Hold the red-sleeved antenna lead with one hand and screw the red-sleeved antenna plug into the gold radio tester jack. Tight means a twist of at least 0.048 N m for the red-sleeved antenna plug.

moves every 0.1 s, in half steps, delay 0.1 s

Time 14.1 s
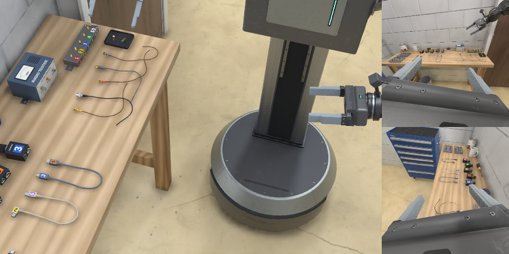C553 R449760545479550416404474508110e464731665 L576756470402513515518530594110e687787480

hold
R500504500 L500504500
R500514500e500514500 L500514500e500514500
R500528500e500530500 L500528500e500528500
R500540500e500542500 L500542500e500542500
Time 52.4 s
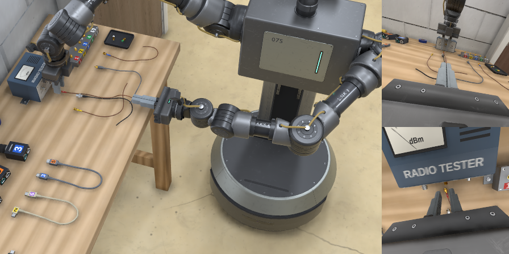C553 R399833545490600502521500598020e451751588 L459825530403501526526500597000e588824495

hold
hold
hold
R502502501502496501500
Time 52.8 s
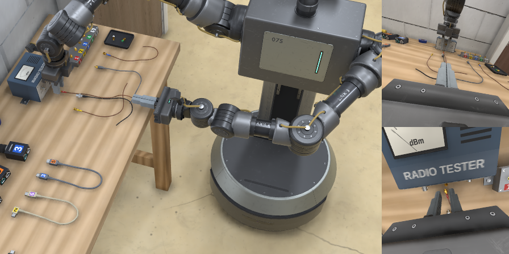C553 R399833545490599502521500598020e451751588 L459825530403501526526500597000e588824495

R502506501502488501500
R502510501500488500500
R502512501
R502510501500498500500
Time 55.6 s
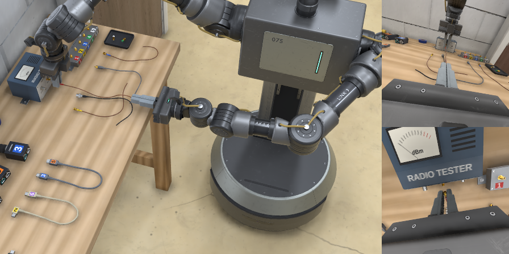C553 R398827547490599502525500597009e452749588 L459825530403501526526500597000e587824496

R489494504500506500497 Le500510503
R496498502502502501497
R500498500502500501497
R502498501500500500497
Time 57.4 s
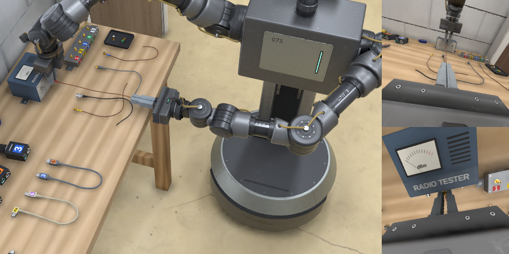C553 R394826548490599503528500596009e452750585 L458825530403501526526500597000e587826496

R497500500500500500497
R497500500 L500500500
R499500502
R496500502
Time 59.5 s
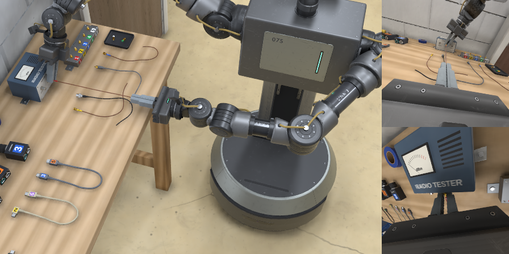C553 R393826548479591463525541588009e447761620 L458825530403501526526500597000e587826497

R497498500467502511500
R497498500467500508500
R497498500469500508500
R500500500478500507500
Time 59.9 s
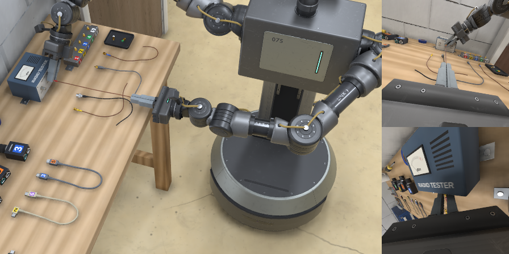C553 R393826548473577443522563575009e447775637 L458825530403501526526500597000e587826497

R502500501
R503500500
hold
hold
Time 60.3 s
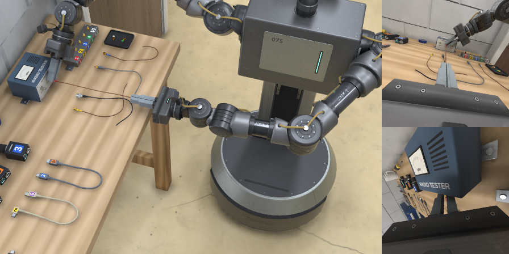C553 R393826548471573438520568570009e449779643 L458825530403501526526500597000e587826497

R503500500498500499510
R503500500498500499506
hold
hold
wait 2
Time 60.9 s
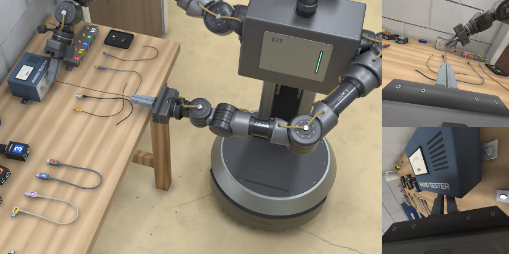C553 R393826548471572437520569570009e449779643 L458825530403501526526500597000e587826497

hold
hold
R500498500507500498500
R498500499521502497500e484486460
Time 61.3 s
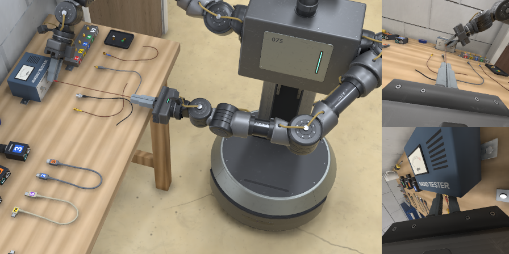C553 R394826548471572437520569570015e449779643 L458825530403501526526500597000e587826497

R500500500532502496500e477482438
R499502502536504494500
R500502503536504494500
R500502503539502494500
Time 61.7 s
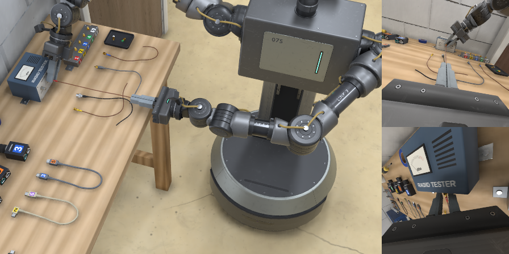C553 R393826548473584453523554581015e445775632 L458825530403501526526500597000e587826497

R503500500539502494500
R503500500539502494500
R502502501548502493500e529418370
R500502503555500491500e542420333
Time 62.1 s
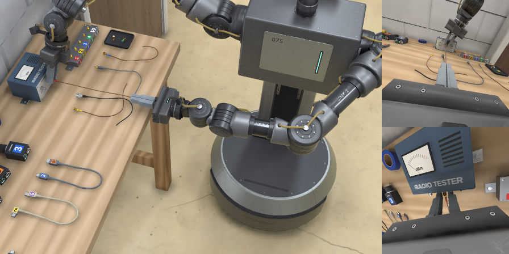C553 R393826548476595478527528592015e446760613 L458825530403501526526500597000e587826497

R503502500562500492500
R503502503565500492494
R503502500549500495500
R501502498523500498494
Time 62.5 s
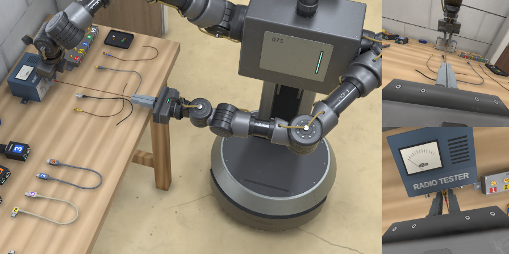C553 R394827549482596520528486595015e454750575 L458825530403501526526500597000e587826497

R502500501504498498496
hold
R500500500500500500500
R500500500499500502500
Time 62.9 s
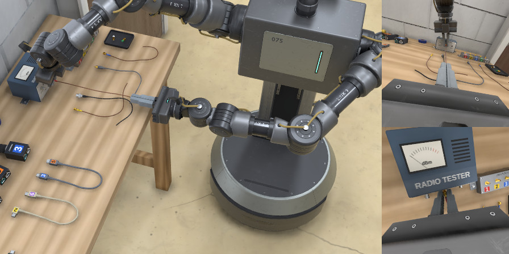C553 R394827549484594529527476593009e457752565 L458825530403501526526500597000e587826497

R499500502479500506500
R499502502456500512500
R497500500439500516500
R497500500436500516500
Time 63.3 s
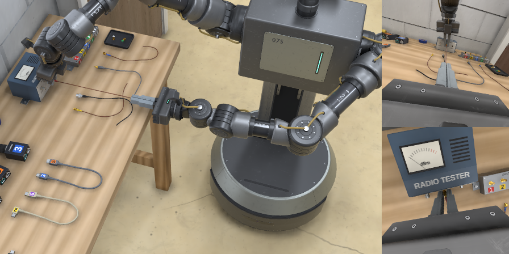C553 R394827548479596516528490596009e454749581 L458825529403500526526500597000e587826497

R498500499439502516500e475552684
R498498499442502516500e491554658 L501500498
R497498497443500514500e507550637
R498498496443500517500e518544623
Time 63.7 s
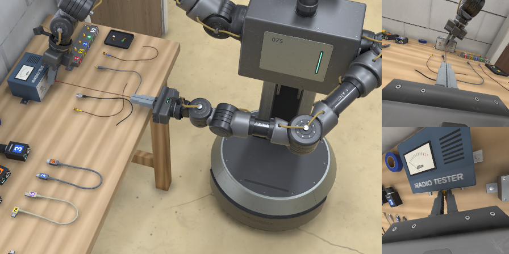C553 R393827548467590473526536590008e449758619 L458825530403501526526500597000e587826497

R500498497445502516510e525534606
R498498499464502509507
hold
R502502501521500494500e492484467 L501500498
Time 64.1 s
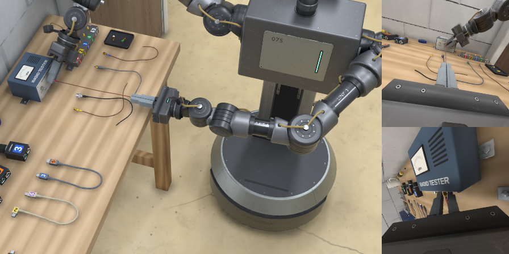C553 R393826547458571443520568570018e452765640 L458825530403501526526501597000e587825497

R502502504546500489500
R502502504558500484500e484448384
R503502503557500483500 L501500498
R503502503557500483500e501444357
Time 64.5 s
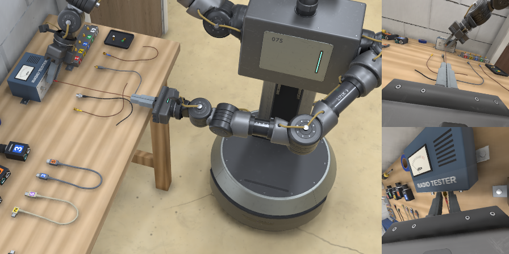C553 R393827548463585462524548585015e450759627 L458825530403501526526500597000e587826497

R503500503555500484500
R503500503558500484500
R502500504565500482500
R502500501564500484493
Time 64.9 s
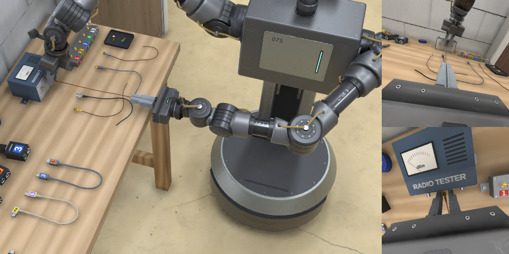C553 R393827549475597500528507596015e452748595 L458825530403501526526500597000e587826497

R503502497542500488500
R503502500514500496500
R499500507476500506495
R497500503449500514497
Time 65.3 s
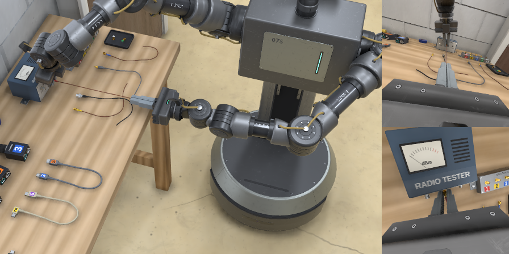C553 R394827549483594529527476593008e458751566 L458825529403501526526500597000e587826497

R497500500436500519500
R498500499433500520497e470526705
R500498497435500518500e485540684
R500498497436500516497e502544664
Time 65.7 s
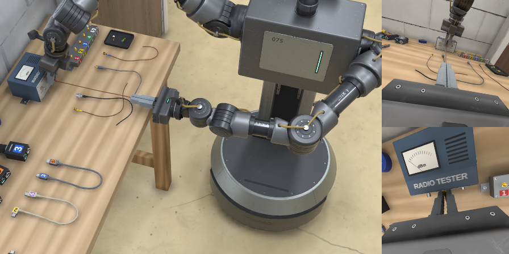C553 R393827548471595490527518595008e451750603 L458825530403501526526500597000e587826497

R500498497435500518497e514544644
R501498496435502518500e523542624
R503498497454502511500
Re510510532
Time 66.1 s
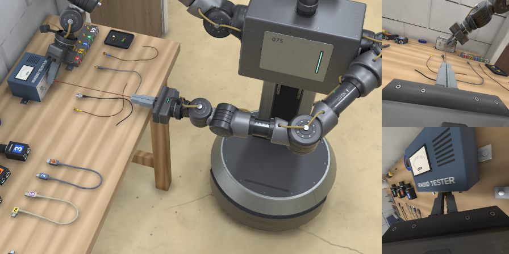C553 R393827547460576449521562576008e453759634 L458825530403501526526501597000e587826497

hold
hold
R503500500500500500497
R503500500500500500507
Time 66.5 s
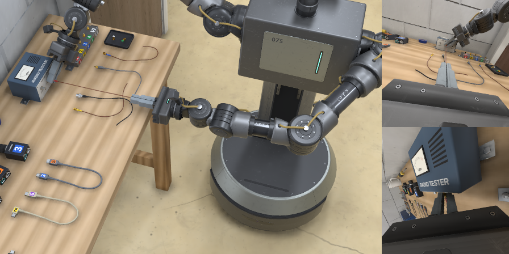C553 R393827547458571443520568570008e454761638 L458825530403501526526500597000e587826497

hold
hold
R503500500518500494500e491494474
R500500503542500488500e479482429
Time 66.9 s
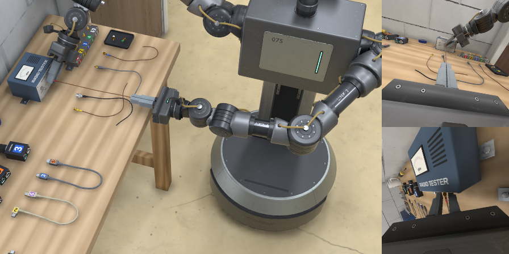C553 R393827547458571443520568570015e454761638 L458825530403501526526500597000e587826497

R502500501560500482500e474468389
R502502501564500481500e481460363
R503502503562500482500e496454344
R503500503561500484500
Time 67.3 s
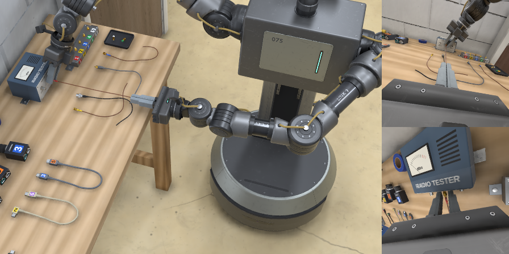C553 R393827548467590473526536589015e450755619 L458825530403501526526500597000e587825497

R503498503564500484500
R503498503565500482500
R503502500557500483494
R503502497535500490500 L500500500
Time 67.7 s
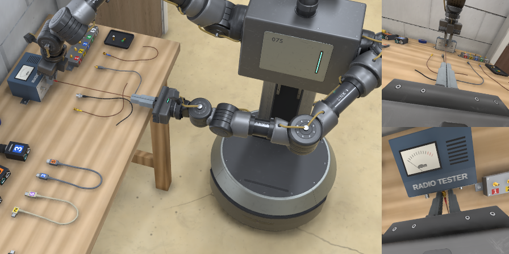C553 R393827549479597516528490596015e455748580 L458825530403501526526500597000e587826497

R500502503503500500494
R499498504468500510495
R499500502443500517500
R497498500435500518500
